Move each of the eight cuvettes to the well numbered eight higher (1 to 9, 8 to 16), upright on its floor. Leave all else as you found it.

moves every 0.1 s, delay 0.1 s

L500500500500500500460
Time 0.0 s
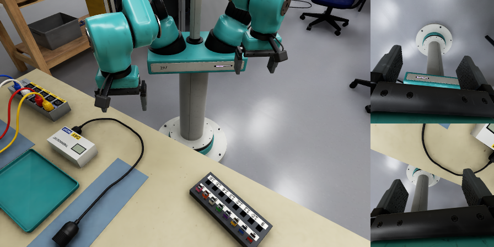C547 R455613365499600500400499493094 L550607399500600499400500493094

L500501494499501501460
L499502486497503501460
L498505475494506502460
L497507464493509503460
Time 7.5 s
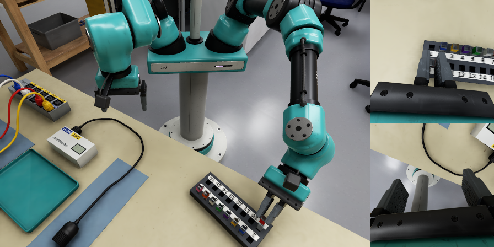C547 R455613365499600500400499493094 L543639298447559439431511571012

L499503499
L499503500501500499500
L501502502500500500500
L500501502501500500500
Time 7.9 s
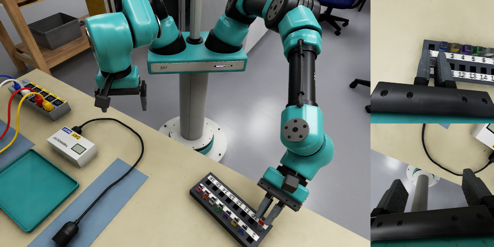C547 R455613365499600500400499493094 L542640298447560440431511572012

L500502500503500500500
L499504498505500500500
L499505497506500500500
L500505497505500500500
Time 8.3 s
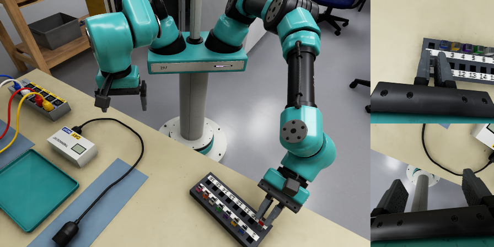C547 R455613365499600500400499493094 L542641298447563443431507572012

L500505498504500501500
L500505498504500500500
L500505498503500499500
L500506499502500499500
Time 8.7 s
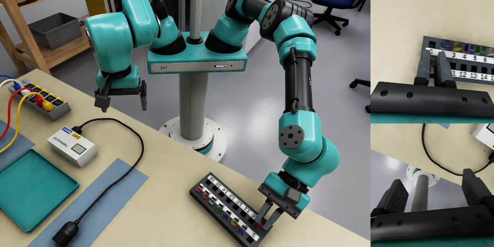C547 R455613365499600500400499493094 L542643297447567448431503573012

L500505499502500500510
L500504499501500500503
hold
hold
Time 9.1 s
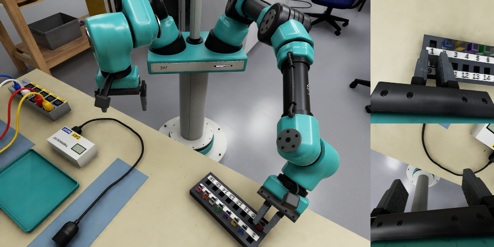C547 R455613365499600500400499493094 L542645296448568449431501573014

hold
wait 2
L499492499501500501500
L497484498
L489484496502500499500
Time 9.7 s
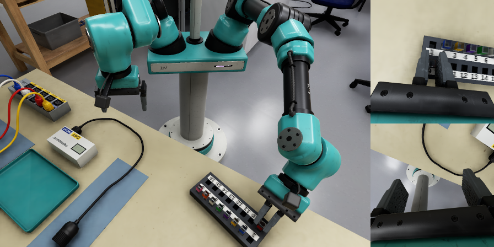C547 R455613365499600500400499493094 L542643296447568449431500572015

L480489494502500497500
L475496495503500497500
L477500498503500497500
L485504500502500498500
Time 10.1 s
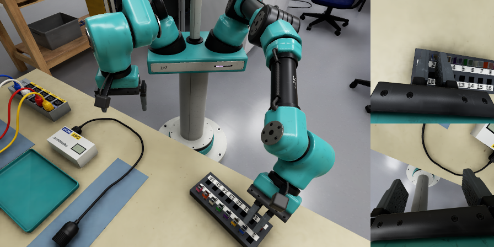C547 R455613365499600500400499493094 L534639294450572452431500573015

L495504500
L500504499
L500504500
hold
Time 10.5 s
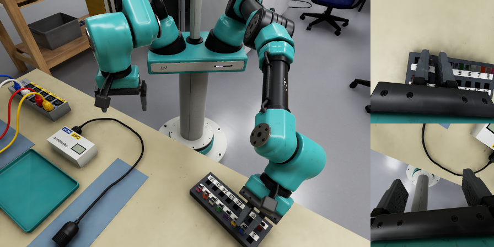C547 R455613365499600500400499493094 L531641294451573453431500572015

hold
hold
L500500499
L500501499
hold
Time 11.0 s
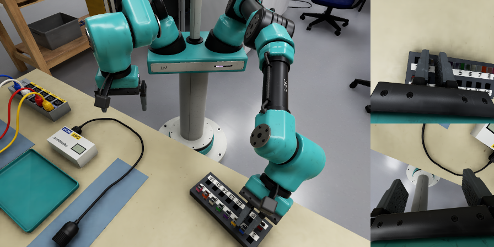C547 R455613365499600500400499493094 L531641294450573453431500572015

hold
hold
L500501500
L500503500
L500504500
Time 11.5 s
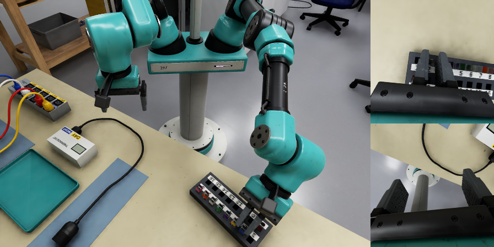C547 R455613365499600500400499493094 L531642294450573453431500572015

L500504500
L500504499
L500504499
L500504500
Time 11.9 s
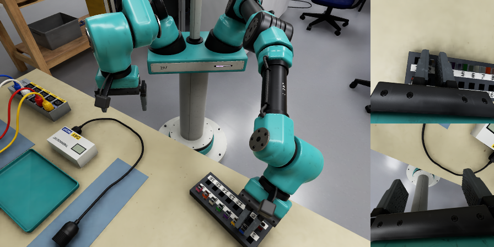C547 R455613365499600500400499493094 L531644294450573453431500573015

L500504500
L500503500
hold
L500501500500500500485
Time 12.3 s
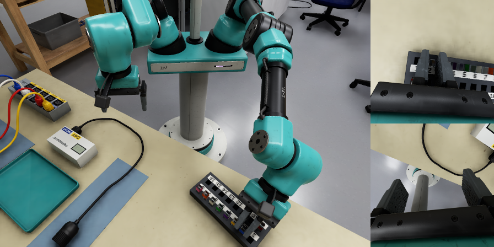C547 R455613365499600500400499493094 L531645294450573453431500572015

hold
L500500500
hold
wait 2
L500495500
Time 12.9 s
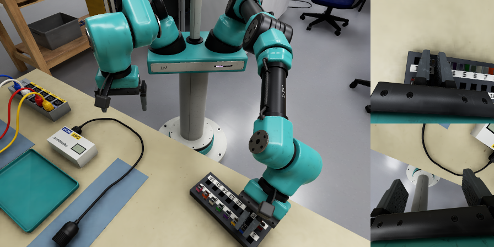C547 R455613365499600500400499493094 L531645294450573453431500573012

L500490500
L500485500
L501484501
L505487507496500500500
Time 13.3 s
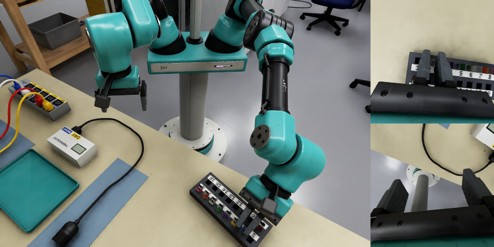C547 R455613365499600500400499493094 L531640294450573453431500572012

L510494513493500500500
L514498517492500500500
L514502517492500500500
L511503512494500500500
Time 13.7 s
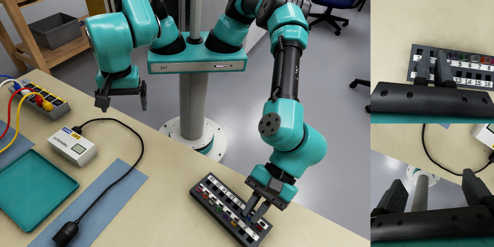C547 R455613365499600500400499493094 L536638300450568445431508572012

L505504506
L501502502
hold
hold
L500501500499500500500
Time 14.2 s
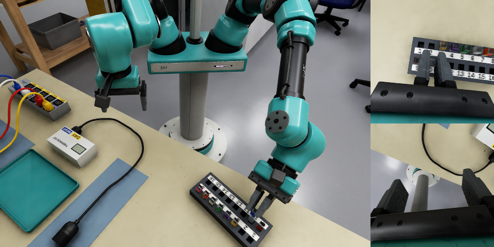C547 R455613365499600500400499493094 L538639302450565443431510572012

L501502499
L501503499499500499500
L500502502
L500502502
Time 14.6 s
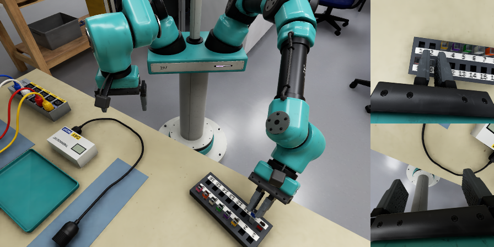C547 R455613365499600500400499493094 L538640302451565442431511572012

L500502500502500500500
L500504498504500500500
L500504497506500499500
L500505497506500499500
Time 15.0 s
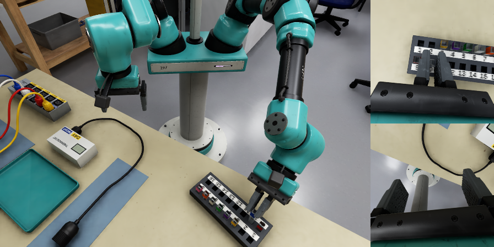C547 R455613365499600500400499493094 L538641302451567444431510572012

L500505498504500500500
L500505498503500500500
L500504498503500500500
L500505499503500500500
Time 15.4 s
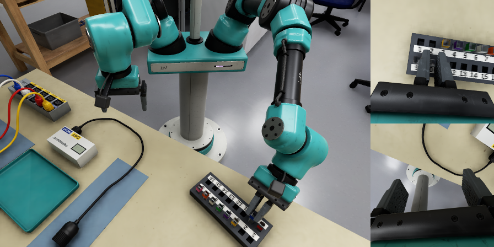C547 R455613365499600500400499493094 L538643301451571449431505573012

L500506499502500500500
L500504499501500500510
L500502499500500500503
L500501499500500500500
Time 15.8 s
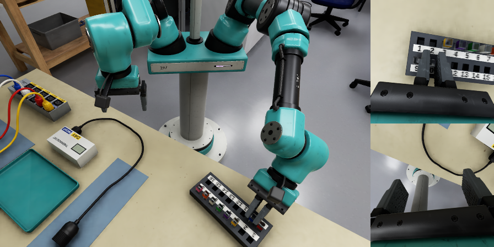C547 R455613365499600500400499493094 L538645301451573452431502573014

hold
L500500500
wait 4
L499492499501500501500
L497484498502500501500
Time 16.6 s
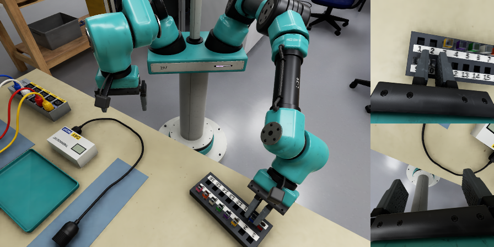C547 R455613365499600500400499493094 L538645301451573452431502573015

L489484495502499499500
L481490494503499498500
L476496496503500497500
L477500498503500497500
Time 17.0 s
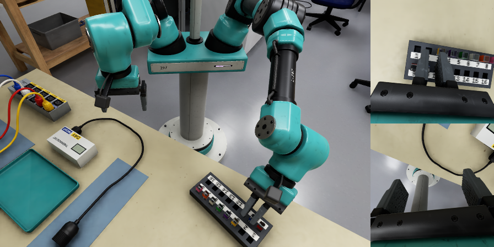C547 R455613365499600500400499493094 L533639299452575454431500572015

L484503499502500498500
L495505500
L500504500
L500503500
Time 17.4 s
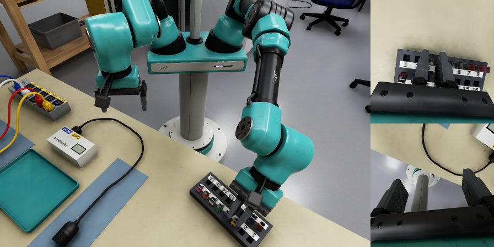C547 R455613365499600500400499493094 L527640299454578456431500572015

hold
hold
hold
L501501500
L502501500
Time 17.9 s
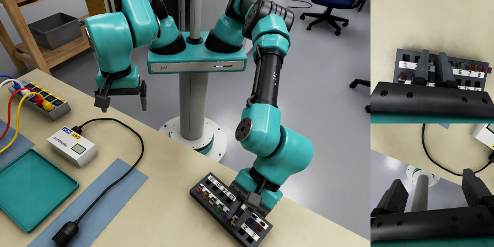C547 R455613365499600500400499493094 L527641299454577456431500572015

hold
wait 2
L500501500
L500503500
L500505500
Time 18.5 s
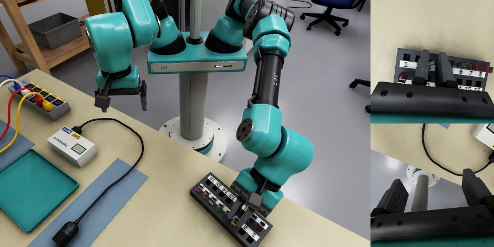C547 R455613365499600500400499493094 L527641299454577456431500572015

L500505500
L500505500
L500505500
L500505500
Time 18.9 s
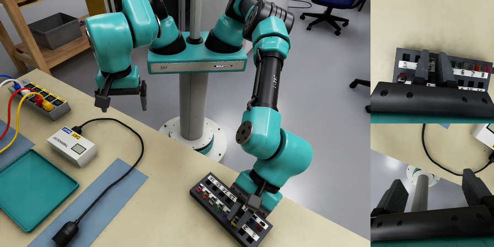C547 R455613365499600500400499493094 L527643299454577456431500572015

L500504500
L500503500
hold
L500501500500500500485
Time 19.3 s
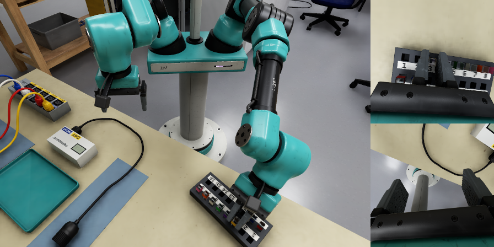C547 R455613365499600500400499493094 L527645299454577456431500572015

hold
hold
hold
hold
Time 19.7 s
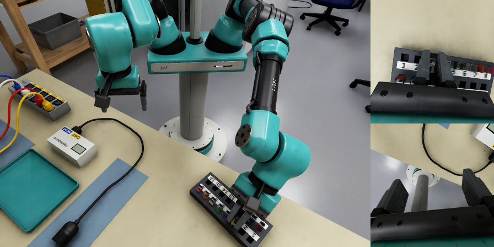C547 R455613365499600500400499493094 L527645299454577456431500572012

hold
L500495500
L500490500
L500485500
L501484501
L505487506496500500500
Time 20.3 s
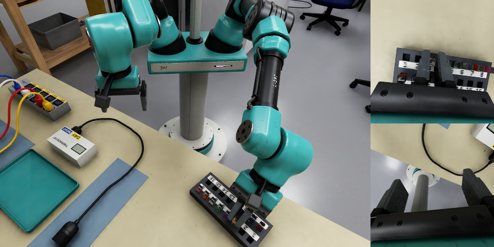C547 R455613365499600500400499493094 L527642299454577456431500572012

L510493512492500500500
L514498517491500500500
L514501517492500500500
L511503512495500500500
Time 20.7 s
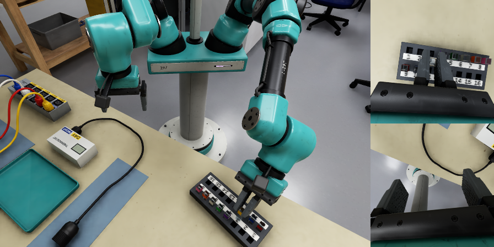C547 R455613365499600500400499493094 L531638303454573449431507572012

L505504506498500500500
L501503502
hold
hold
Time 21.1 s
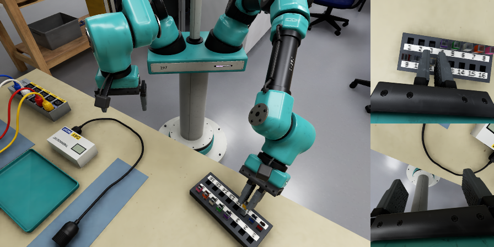C547 R455613365499600500400499493094 L534639307454570445431510571012

hold
L500501500500500499500
L500502499500500498500
L500502500
L500502502
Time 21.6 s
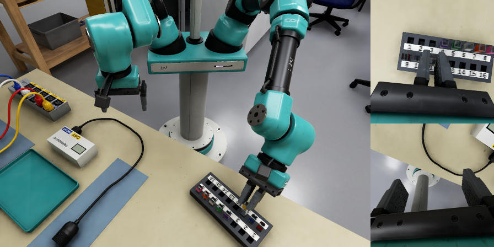C547 R455613365499600500400499493094 L534640306455571445431511571012

L501502502501500500500
L500502500503500500500
L500504498505500499500
L500504497505500499500
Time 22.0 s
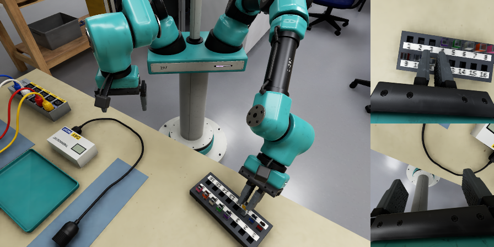C547 R455613365499600500400499493094 L534641307455572447431510572012

L500504497505500499500
L500505498505500499500
L500506498504499500500
L500505498503499500500
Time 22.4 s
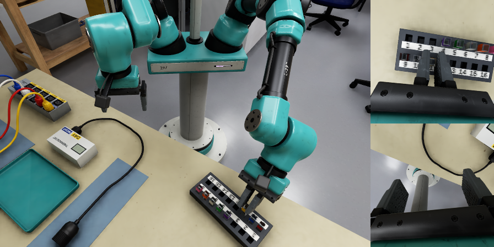C547 R455613365499600500400499493094 L534643306456577453431505572012

L500505499502500500500
L500506499502500500500
L500504499502500500510
L500501499501500500503
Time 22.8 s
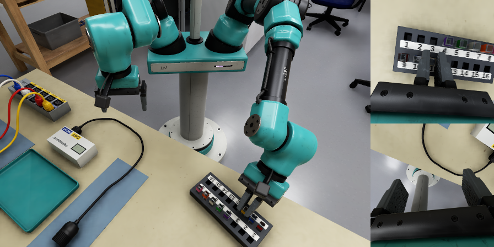C547 R455613365499600500400499493094 L534645305456578456431502572012

L500500500
hold
hold
hold
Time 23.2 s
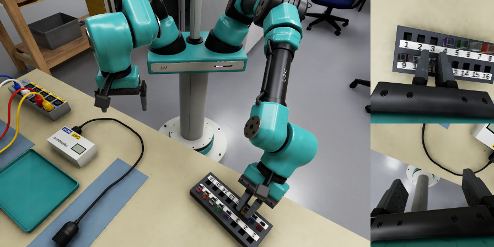C547 R455613365499600500400499493094 L534645305457579457431502572015

hold
L499492499499500502500
L496484497
L489484495501500500500
L481490494502500498500
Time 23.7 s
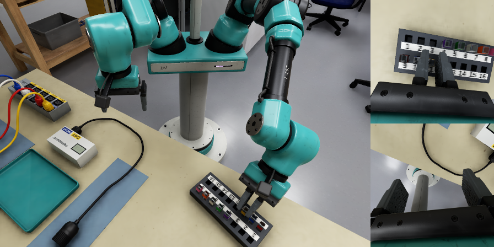C547 R455613365499600500400499493094 L534642305455578456431501572015

L476496495503500497500
L476500497503500497500
L484503499
L494504500
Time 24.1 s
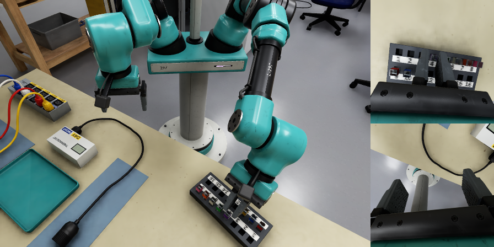C547 R455613365499600500400499493094 L524639303458581459431501572015

L500505500
L500504500
hold
L500500500
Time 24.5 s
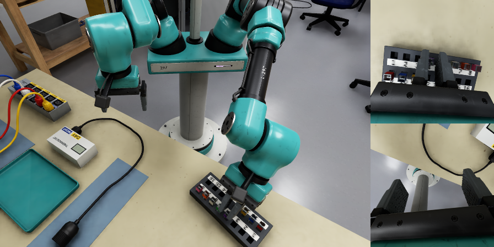C547 R455613365499600500400499493094 L523641303458581459431501572015

hold
hold
L501500500
L502501500
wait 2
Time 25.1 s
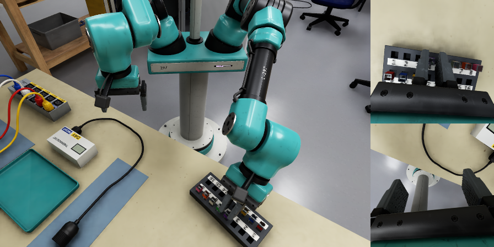C547 R455613365499600500400499493094 L523642303458581459431501572015

hold
hold
L499501500
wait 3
L500501500
L500503500
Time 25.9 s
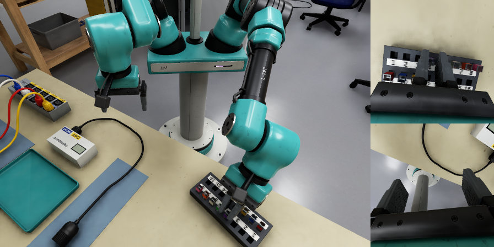C547 R455613365499600500400499493094 L523642303458581459431501572015

L500504500
L500504500
L500504500
L500504500
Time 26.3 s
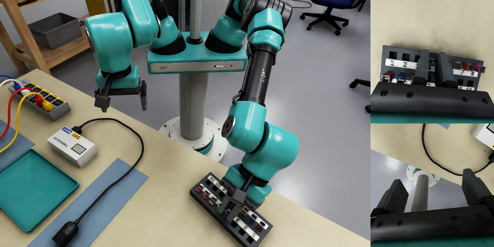C547 R455613365499600500400499493094 L523643303458581459431501572015

L500504500
L500504500
L500503500
hold
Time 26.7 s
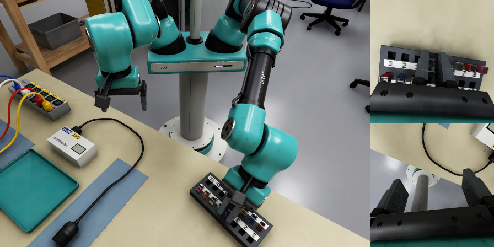C547 R455613365499600500400499493094 L523645303458581459431501572015

L500500500500500500485
hold
hold
hold
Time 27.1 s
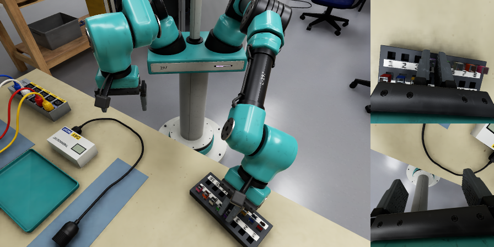C547 R455613365499600500400499493094 L523645303458581459431501572012

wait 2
L500496500
L500490500
L500485501
L501484502499500500500
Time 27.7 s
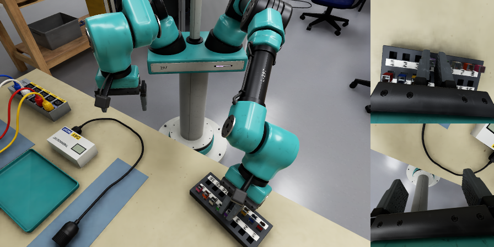C547 R455613365499600500400499493094 L523642303458581459431501572012

L505487507496500500500
L510493513493500500500
L514498516492500500500
L515501515493500500500
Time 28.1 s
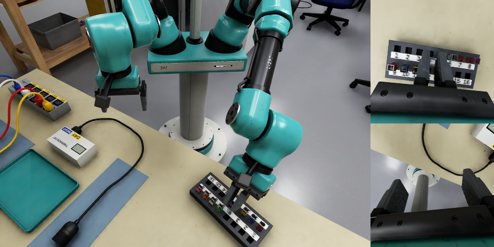C547 R455613365499600500400499493094 L526638307458578453431506572012

L511503511495500500500
L506504506497500500500
L502503502
hold
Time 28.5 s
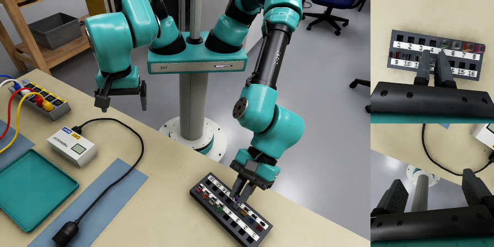C547 R455613365499600500400499493094 L530639311458574448431511571012

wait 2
L499501499
L499502499501500499500
L500502501
L500501503
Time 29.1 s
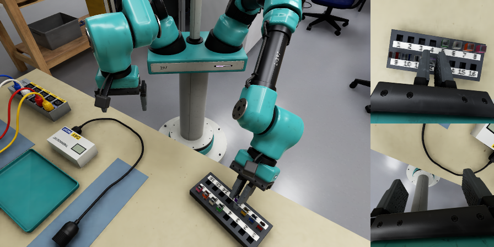C547 R455613365499600500400499493094 L530640310458575448431511571012

L500502501502500500500
L500503499504500500500
L500504498505500500500
L500504497506500501500
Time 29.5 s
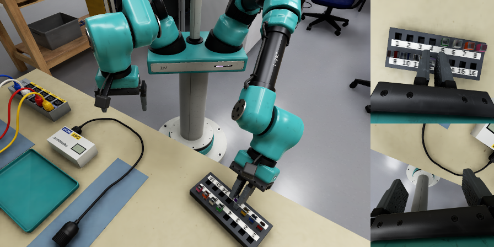C547 R455613365499600500400499493094 L530641311459577451431509572012

L500505497506500501500
L500504498504500500500
L500504498503500500500
L499505498503500499500
